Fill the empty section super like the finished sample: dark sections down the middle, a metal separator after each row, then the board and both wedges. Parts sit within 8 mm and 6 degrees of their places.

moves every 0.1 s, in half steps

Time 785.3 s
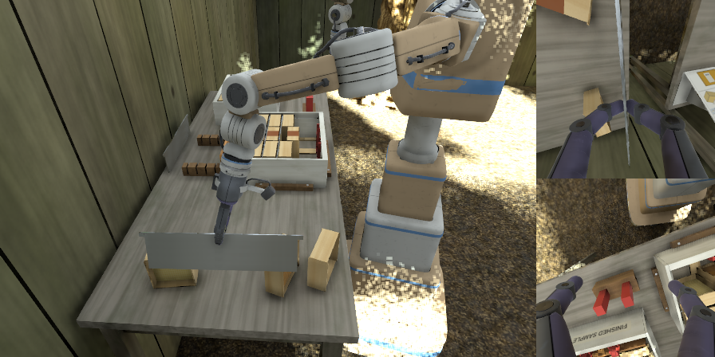C536 R563624596500600500453500412111t500436646i500564646e602534626 L470627378473592473493471405000t500507645i500493646e536544382

L529446573503520496500
L535478593504528495500
L538492602503530494500
L540496606503530494500
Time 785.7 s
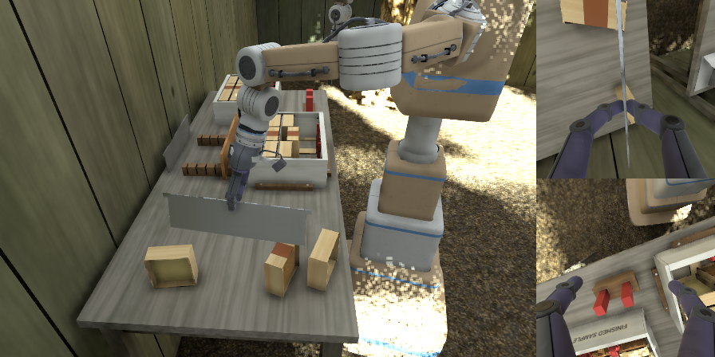C536 R563624596500600500453500412111t500436646i500564646e602534626 L475623395471594480476473407000t500507645i500493646e537541380

L540498606506530494500e484488520
L541498608506532494500
L540496606505532493500
L541496608505532493500
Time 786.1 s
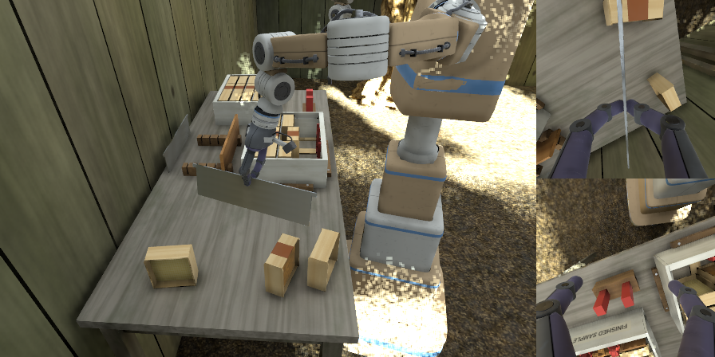C536 R563624596500600500453500412111t500436646i500564646e602534626 L484623420471595491452477415000t500507645i500493646e534539385

L540496606506530494500
L540496603506530494500
L540496606506532494500
L540496606506532494500e469490560
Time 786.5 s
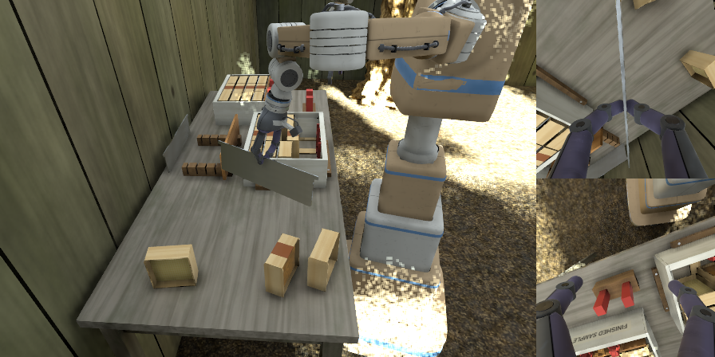C536 R563624596500600500453500412111t500436646i500564646e602534626 L492623443474597501433483428000t500507645i500493646e528538394

L539496604506530494500e471490564
L539496601504530495500e473494567
L539498600504530495500e476498568
L538496602506530494500
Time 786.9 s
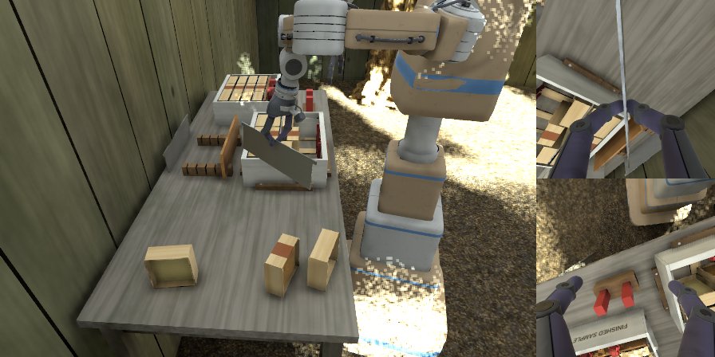C536 R563624596500600500453500412111t500436646i500564646e602534626 L500623466479597509418487444000t500507645i500493646e522536408

L538496602506530494500
L538496602506532494500
L539496600506530494500
L538496602504530495500
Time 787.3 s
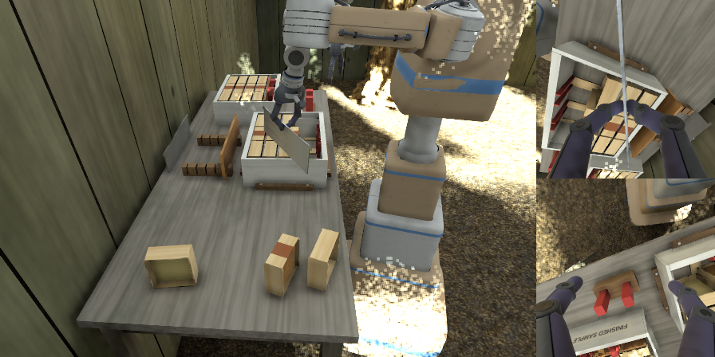C536 R563624596500600500453500412111t500436646i500564646e602534626 L507623488486598516407492464000t500507645i500493646e518537424

L538496602504530495500e499500582
L537496601506530494500e505502579
L537496601506530494500e510504581
L538496598507530496500e516506583
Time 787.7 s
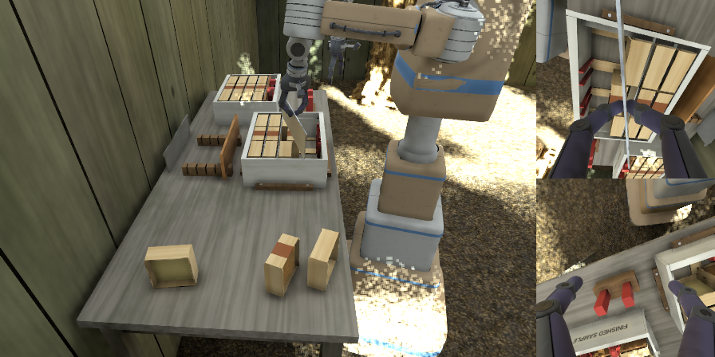C536 R563624596500600500453500412111t500436646i500564646e602534626 L515623511494597522401497485000t500507645i500493646e519537443

L537496596505530497500e521508584
L537496596505530497500e526504581
L529496578505524497500
L520496553505516497500
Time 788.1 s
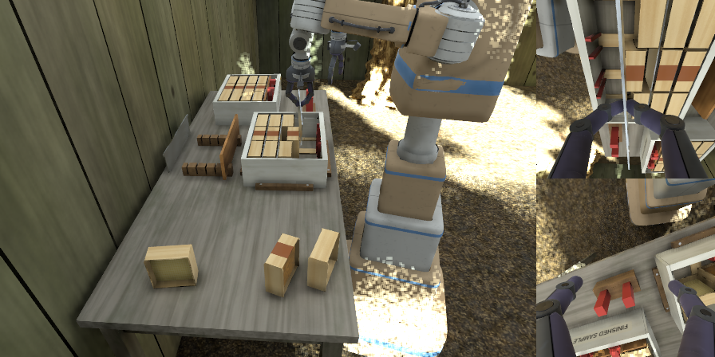C536 R563624597500600500453500412111t500436646i500564646e602534626 L522622530501597525400500505000t500507645i500493646e525538460

L511494528504510498500
hold
hold
hold
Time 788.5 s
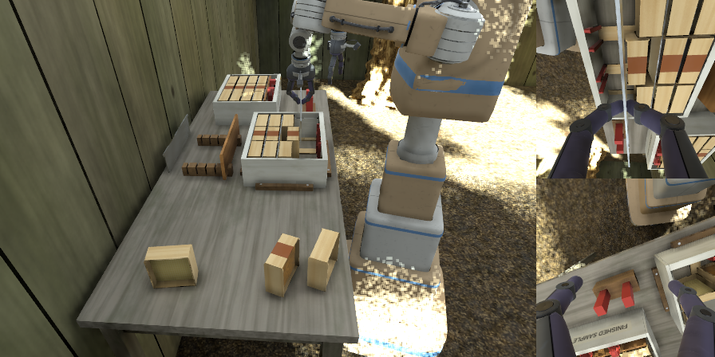C536 R563624596500600500453500412111t500436646i500564646e602534626 L523622533503597526400500508000t500507645i500493646e526538463

hold
hold
L502498495
L501498493
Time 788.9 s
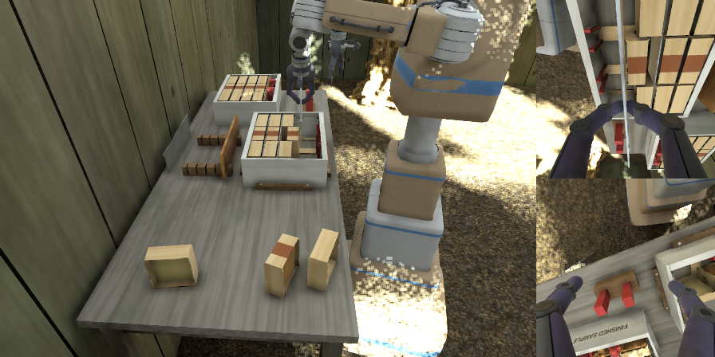C536 R563624596500600500453500412111t500436646i500564646e602534626 L523622533502597526400500508000t500507645i500493646e526538462

L501498493
hold
hold
L505510493504500500500
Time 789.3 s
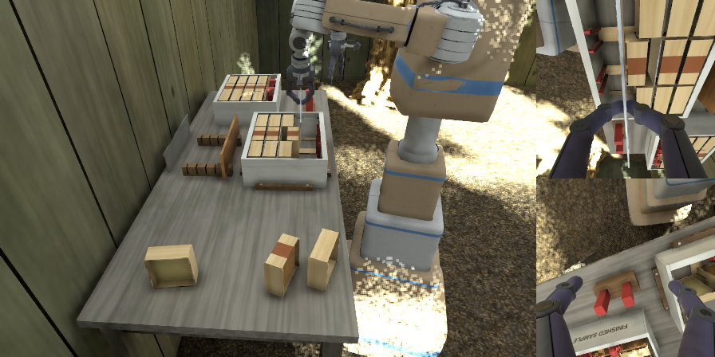C536 R563624596500600500453500412111t500436646i500564646e602534626 L523623532502596526400500508000t500507645i500493646e526538462

L507522492509500500500
L506524490511502499500
L504524491511502499500
L505544493
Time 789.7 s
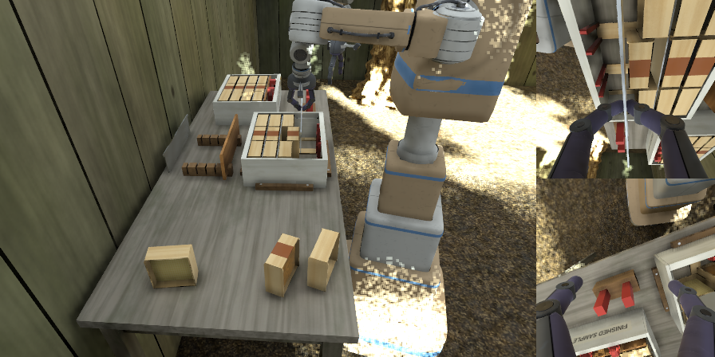C536 R563624596500600500453500412111t500436646i500564646e602534626 L523629531503594533400500509000t500507645i500493646e523543457

L504562495
L502558495
L501548490
L502542495494500501500
